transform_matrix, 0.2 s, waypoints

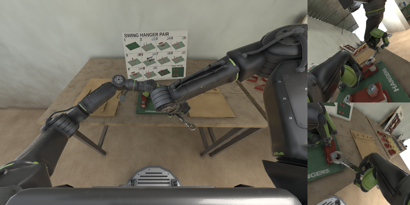R 381 -106 32, -3 -5 -100, 66 -75 2, 4, tips 18 33 106, 18 59 107, 6 45 62, -10 43 56, -22 42 51. L 490 -30 44, 0 -62 -78, 0 78 -62, 0, tips 21 -44 80, 17 -48 125, 6 -44 74, -10 -40 66, -23 -39 60. Base. Head 0 50. Camera 98 1 462, 64 0 -77, 0 -100 0
right matrix: 0.754 0.656 -0.029 0.381 0.655 -0.755 -0.048 -0.106 -0.053 0.017 -0.998 0.032; gripper: 0.004; thumb: 0.018 0.033 0.106; index: 0.018 0.059 0.107; middle: 0.006 0.045 0.062; ring: -0.010 0.043 0.056; little: -0.022 0.042 0.051
left matrix: -1.000 0.005 0.003 0.490 0.001 0.785 -0.620 -0.030 -0.006 -0.620 -0.785 0.044; gripper: 0.000; thumb: 0.021 -0.044 0.080; index: 0.017 -0.048 0.125; middle: 0.006 -0.044 0.074; ring: -0.010 -0.040 0.066; little: -0.023 -0.039 0.060
base: 0.000 0.000 0.000
head: -0.001 0.871

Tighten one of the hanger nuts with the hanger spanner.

right matrix: 0.748 0.663 -0.029 0.381 0.662 -0.749 -0.039 -0.108 -0.048 0.010 -0.999 0.032; gripper: 0.000; thumb: 0.020 0.056 0.092; index: 0.024 0.036 0.091; ring: -0.010 0.043 0.057
left matrix: -1.000 0.002 0.000 0.490 0.002 0.794 -0.607 -0.029 -0.001 -0.607 -0.794 0.032; index: 0.018 -0.038 0.121; middle: 0.006 -0.043 0.074
